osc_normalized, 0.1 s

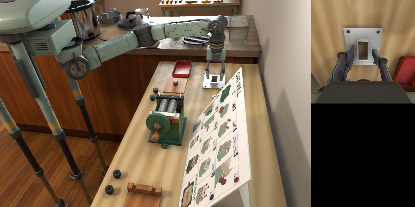R 864 114 41, 0 0 -100, -99 12 0, 51. Base. Camera 750 -908 645, -15 79 -60, 99 12 -9

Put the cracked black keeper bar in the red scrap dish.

[-0.051, -0.077, 0.119, 0.000, 0.000, 0.000, -0.51, 0.000, 0.000, 0.000]
